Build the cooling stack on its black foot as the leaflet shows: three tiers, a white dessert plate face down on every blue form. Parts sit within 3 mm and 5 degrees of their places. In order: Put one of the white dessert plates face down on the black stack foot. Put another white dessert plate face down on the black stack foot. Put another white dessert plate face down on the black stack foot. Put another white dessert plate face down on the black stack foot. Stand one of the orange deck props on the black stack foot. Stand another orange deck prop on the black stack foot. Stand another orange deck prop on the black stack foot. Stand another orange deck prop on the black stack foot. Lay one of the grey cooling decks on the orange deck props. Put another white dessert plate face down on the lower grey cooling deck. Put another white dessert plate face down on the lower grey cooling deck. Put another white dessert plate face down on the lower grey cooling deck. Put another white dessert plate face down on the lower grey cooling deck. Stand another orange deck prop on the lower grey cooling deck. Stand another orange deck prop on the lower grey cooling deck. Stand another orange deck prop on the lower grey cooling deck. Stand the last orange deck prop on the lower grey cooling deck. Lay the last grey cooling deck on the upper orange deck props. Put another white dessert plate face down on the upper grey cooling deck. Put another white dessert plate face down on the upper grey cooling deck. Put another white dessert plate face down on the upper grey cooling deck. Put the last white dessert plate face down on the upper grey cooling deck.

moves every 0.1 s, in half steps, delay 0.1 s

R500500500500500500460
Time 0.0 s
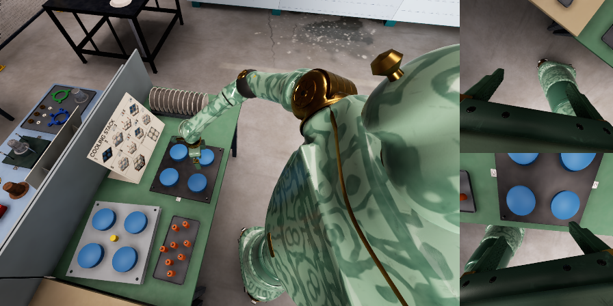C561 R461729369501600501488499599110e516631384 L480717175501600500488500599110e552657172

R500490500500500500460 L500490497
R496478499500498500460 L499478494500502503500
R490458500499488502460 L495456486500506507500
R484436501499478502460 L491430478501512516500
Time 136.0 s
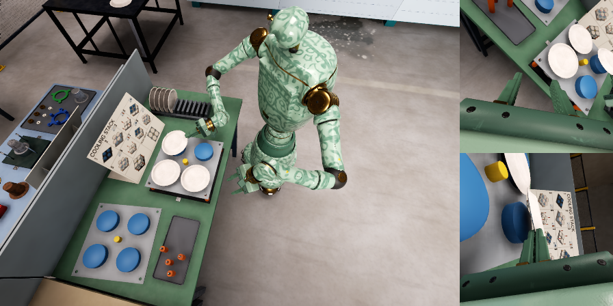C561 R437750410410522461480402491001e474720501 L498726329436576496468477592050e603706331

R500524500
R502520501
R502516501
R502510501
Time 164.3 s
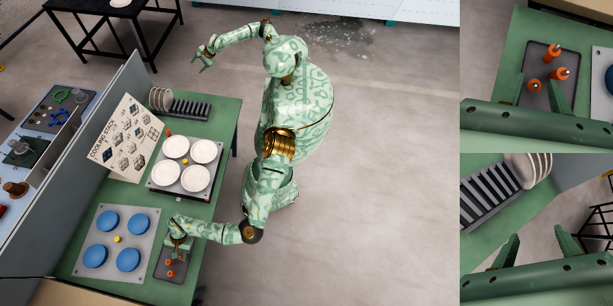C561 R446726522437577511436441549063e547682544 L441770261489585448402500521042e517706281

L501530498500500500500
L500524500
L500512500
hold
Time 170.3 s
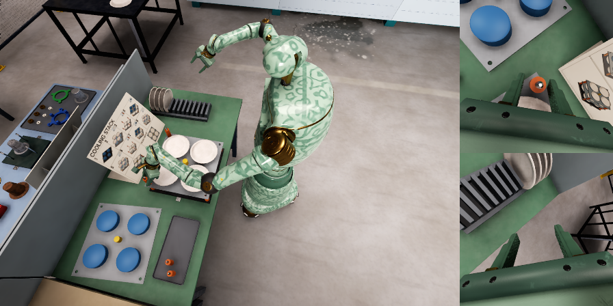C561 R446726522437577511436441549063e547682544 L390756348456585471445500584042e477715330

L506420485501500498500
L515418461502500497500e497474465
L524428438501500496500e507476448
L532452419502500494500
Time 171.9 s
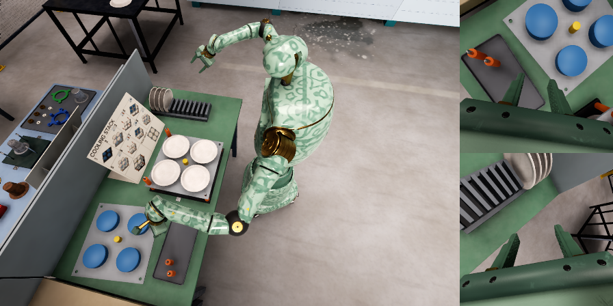C561 R446726522437577511436441549063e547682544 L417748281467592479446500584042e507706285

L537542412504500495500
L534542415502500494500
L530540425
L523530447501498498500
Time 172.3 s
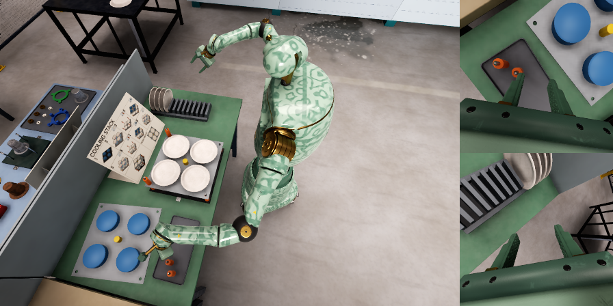C561 R446726522437577511436441549063e547682544 L423756265470594481446500584042e512705282

L514520468
L506510485
hold
hold
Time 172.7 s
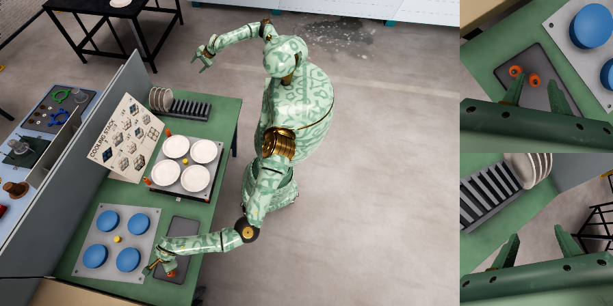C561 R446726522437577511436441549063e547682544 L427761256471594482445499584042e513705282

hold
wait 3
L499498502
hold
hold
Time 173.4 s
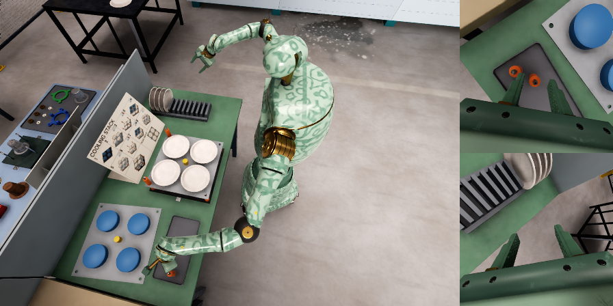C561 R446726522437577511436441549063e547682544 L427761256471594482445500584042e513705282

hold
L502510501
L502524501
L502538501
L502546501500502500500
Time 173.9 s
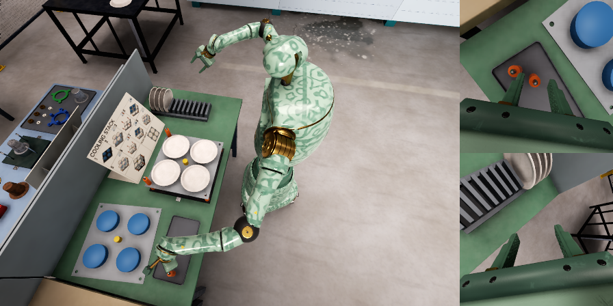C561 R446726522437577511436441549063e547682544 L427765257471594482445500584042e513707283

L502544501
L502538501
L502530501
L502522501
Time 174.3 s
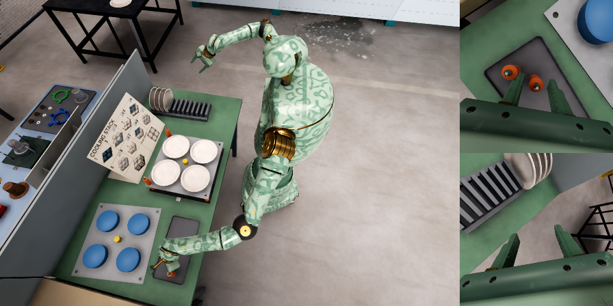C561 R446726522437577511436441549063e547682544 L427774257471594482446500584042e512711285

L500512500
L501504498
hold
hold
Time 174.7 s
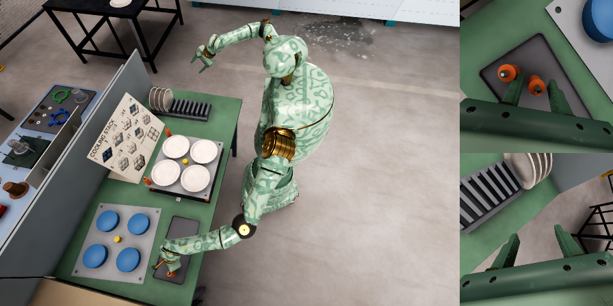C561 R446726522437577511436441549063e547682544 L427777257471594482446500584042e511712286

L500498500500500500460
L500498500500500500460
L502500501500500500476
hold
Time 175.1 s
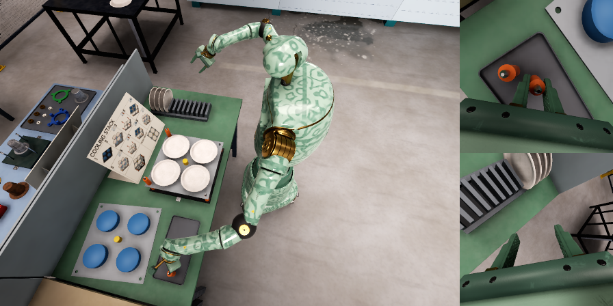C561 R446726522437577511436441549063e547682544 L427777257471594482446500584023e511712286

L500496500
L500480500
L501460498
L503440500
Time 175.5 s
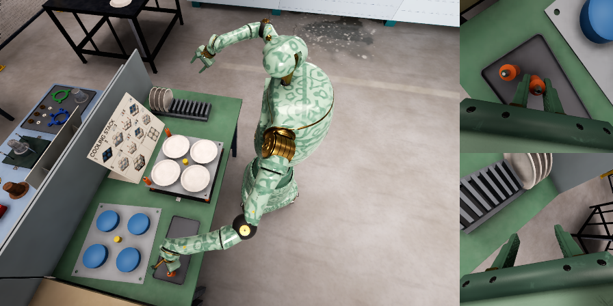C561 R446726522437577511436441549063e547682544 L427772257471594482446500584023e512710285

L500422500
L500406500
L502396501
L504394505
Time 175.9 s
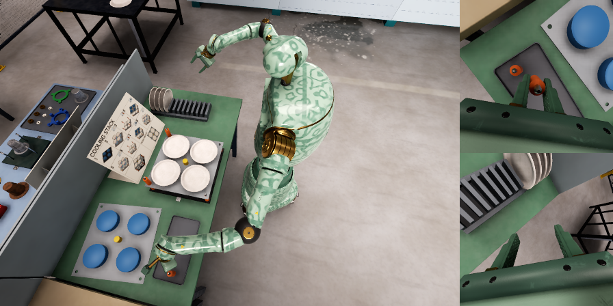C561 R446726522437577511436441549063e547682544 L427756257471594482446500584023e514704281

L506396512
L513408535
L521422561
L528442579
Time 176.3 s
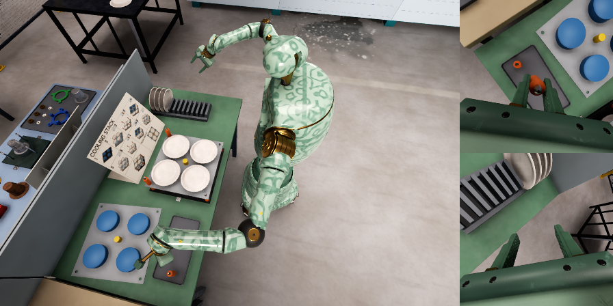C561 R446726522437577511436441549063e547682544 L430733265471594481446500584023e517691276

L533458593501502498500
L535474599501508498500
L535482599501512498500
L535488602501516498500
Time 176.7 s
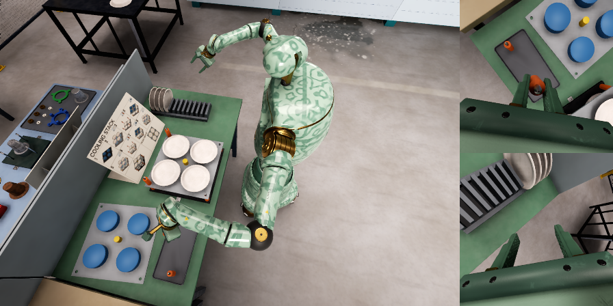C561 R446726522437577511436441549063e547682544 L437726286470594482450501587023e522683273

L535492602503518500500
L535498602503518500500
L534502604501518498500
L534504604501518498500
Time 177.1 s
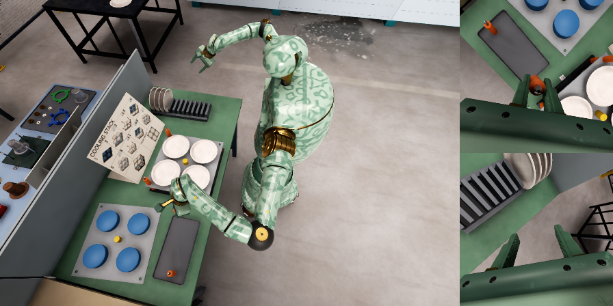C561 R446726522437577511436441549063e547682544 L443726305468594486461501592023e521683274

L534506604500518500500
L533508605500518500500
L530510606501518498500
L523512605503518500500
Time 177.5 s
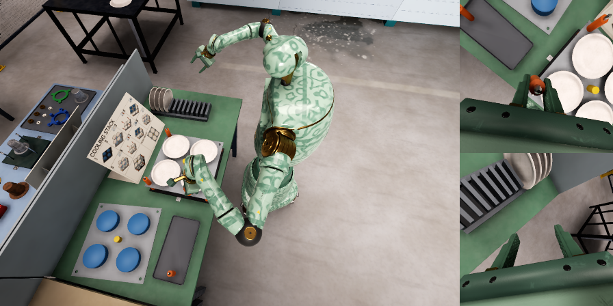C561 R446726522437577511436441549063e547682544 L451727328467594490473501596023e514693278

L516514605502518501500e434550553
L513516605500518500500e430546562
L510516606500518500500e431534568
L515516606500518500500e435526569
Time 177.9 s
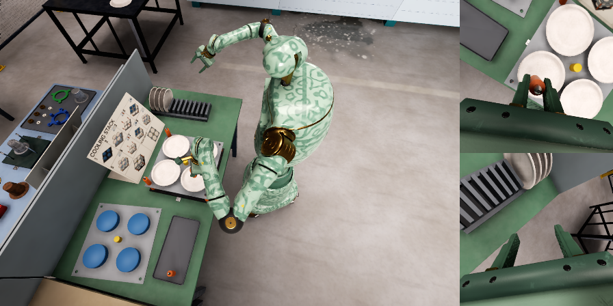C561 R446726522437577511436441549063e547682544 L454731354466594495488501599023e495705293

L520518606503518500500e440514570
L528518602503516500500e445504566
L536520598501516498500e448498568
L544522594501518498500e456498572
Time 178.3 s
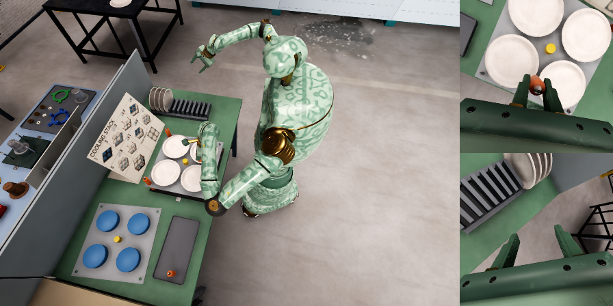C561 R446726522437577511436441549063e547682544 L459735374466594499499501600023e485707305

L550524593503518500500e459496574
L556526588503518500500e465498576
L558530582501516498500e474512581
L552534580501516498500e484522581
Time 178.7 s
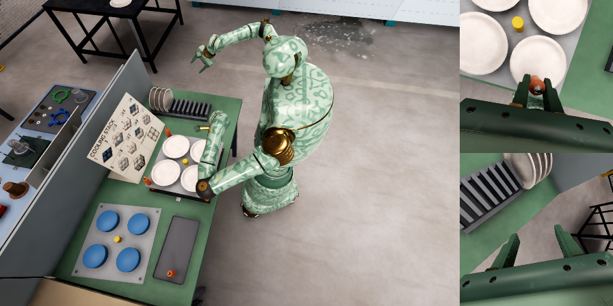C561 R446726522437577511436441549063e547682544 L471742396466594504514501599023e474707326

L544536574501514498500e489514574
L530530553e496512552
L515524529e502516527
L507514510503502500500
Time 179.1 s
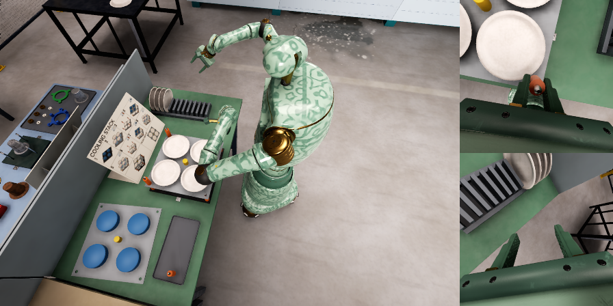C561 R446726522437577511436441549063e547682544 L478749409467594506520501598023e473710338

hold
L500498500500500500500
L500498500
hold
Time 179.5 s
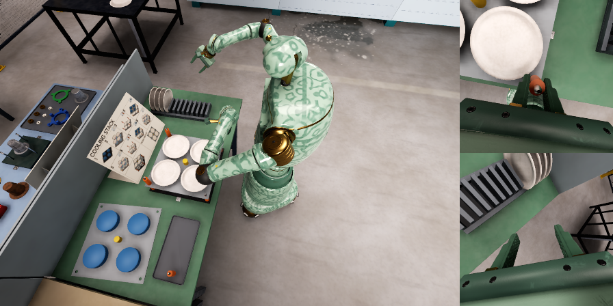C561 R446726522437577511436441549063e547682544 L478750409467594506521501598023e473711338

hold
hold
L501500498
hold
hold
L501498498
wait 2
L508508499
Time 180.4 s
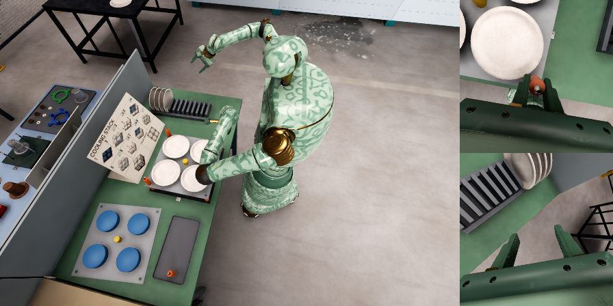C561 R446726522437577511436441549063e547682544 L478750409467594506521501598023e473710338

L517520498502500501500
L516526499
L508528499502500501500
L506528499
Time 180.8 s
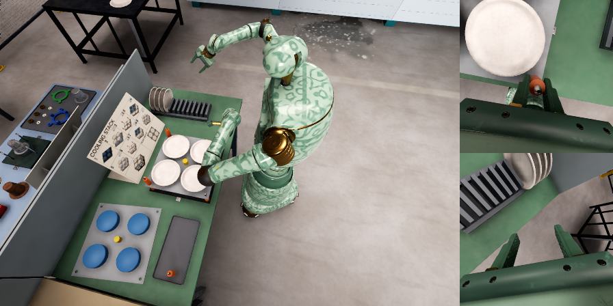C561 R446726522437577511436441549063e547682544 L481754408466594507521500598023e475713338

L503524500
L503514500
L503504500500500500500
hold
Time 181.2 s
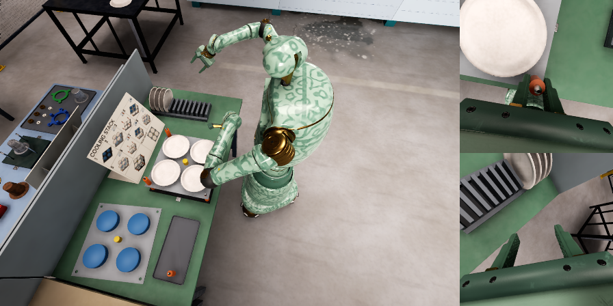C561 R446726522437577511436441549063e547682544 L481758408465594507521500598023e477718337

hold
L500500500500500500500
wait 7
L500500500500500500519
hold
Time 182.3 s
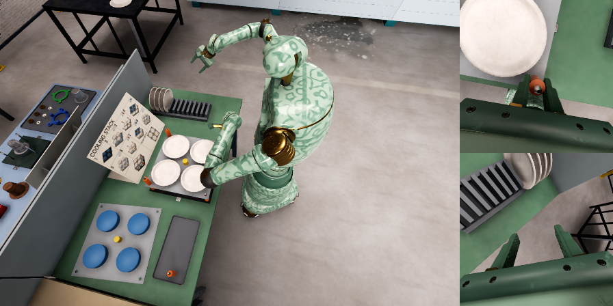C561 R446726522437577511436441549063e547682544 L481758408465594507521500598023e477718337

hold
hold
L501494498
L503482500
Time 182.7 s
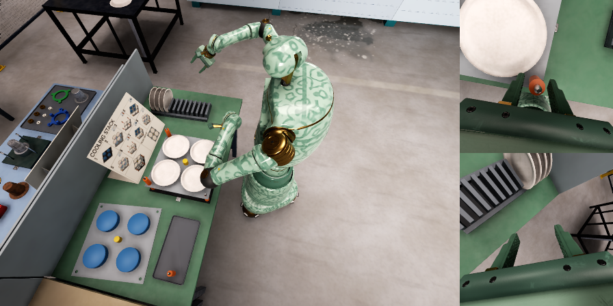C561 R446726522437577511436441549063e547682544 L481758408465594507521500598042e477718337

L501466498
L496440492
L486422482
L465426466e482440464
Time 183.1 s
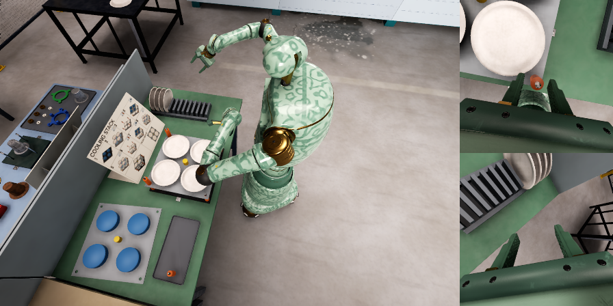C561 R446726522437577511436441549063e547682544 L480746407465593507521500598042e472706337

L446438449e501462436
L436458432e517482418
L436474422e531498410
L441486415499496502500e541504410
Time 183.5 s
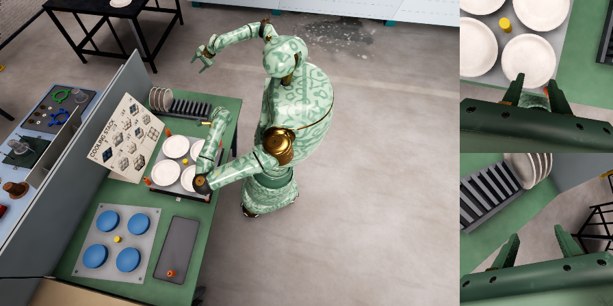C561 R446726522437577511436441549063e547682544 L467736393466594508521500598042e475702319

L445492410499492504500e548504413
L451498405499490504500e556506417
L458500403499490504500
L465502401499490504500
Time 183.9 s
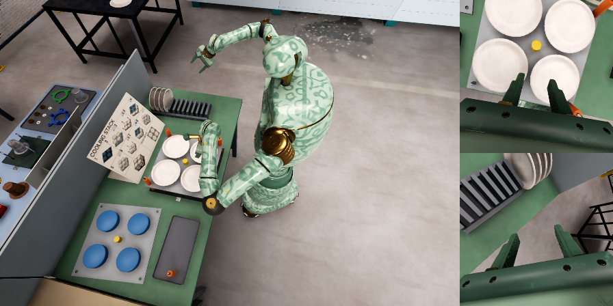C561 R446726522437577511436441549063e547682544 L457735375464593506515500599042e483703305

L472504398499490504500
L481506395499490504500
L489508396499490504500
L497510395499490504500
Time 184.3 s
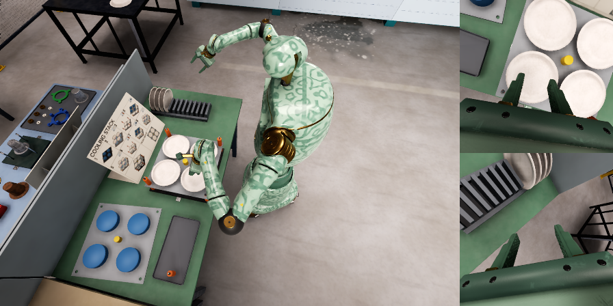C561 R446726522437577511436441549063e547682544 L451736352461592503508501600042e499699287

L503514394499490504500
L506516396499488504500
L507516398499488504500
L500518397499488504500
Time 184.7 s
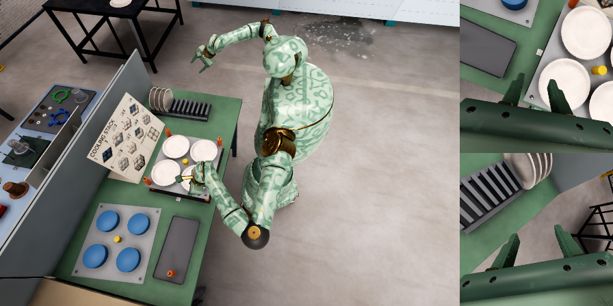C561 R446726522437577511436441549063e547682544 L452740329458591499500501600042e518685275

L489520396499488504500
L479520399501488506500
L472520401501488506500
L469522401500488503500
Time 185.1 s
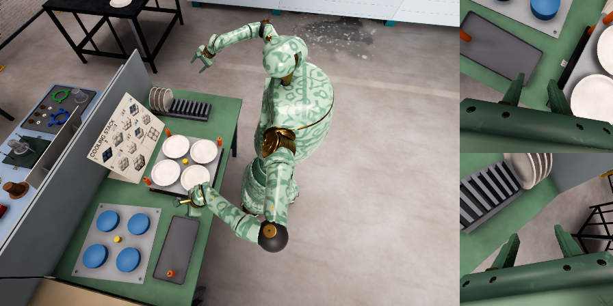C561 R446726522437577511436441549063e547682544 L448745303454589494490501599042e531670272

L471522403500488503500
L471524403501488506500
L471524403499488504500
L468526403499490504500
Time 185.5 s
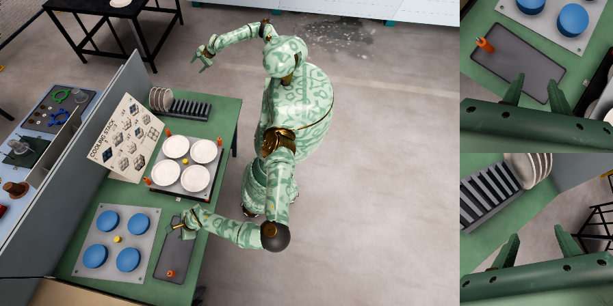C561 R446726522437577511436441549063e547682544 L441750281452587490481501598042e530670272

L470528404499490504500
L470528404499488504500
L469528406501488506500
L471530410499490504500
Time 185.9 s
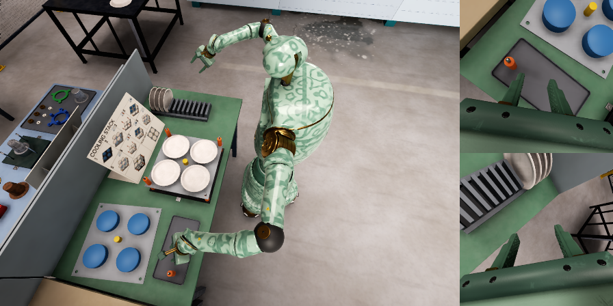C561 R446726522437577511436441549063e547682544 L434756259450586486473500596042e526678272

L475528421499492504500
L481522445500494503500
L489516469
L494508488
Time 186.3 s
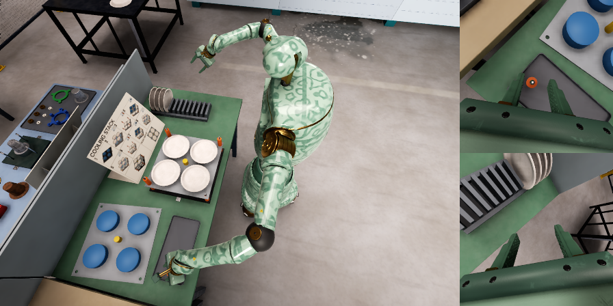C561 R446726522437577511436441549063e547682544 L430760246449585484470500595042e522685273

hold
hold
hold
hold
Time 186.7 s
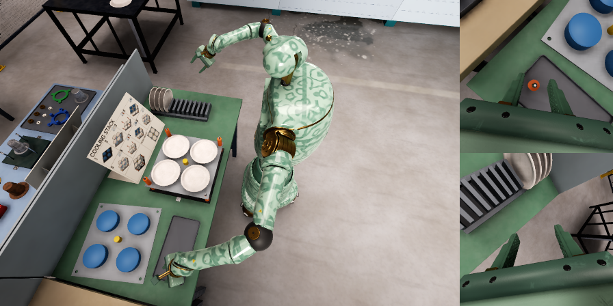C561 R446726522437577511436441549063e547682544 L430761245449585484469500595042e521686274

hold
L500500503
hold
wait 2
L500508500
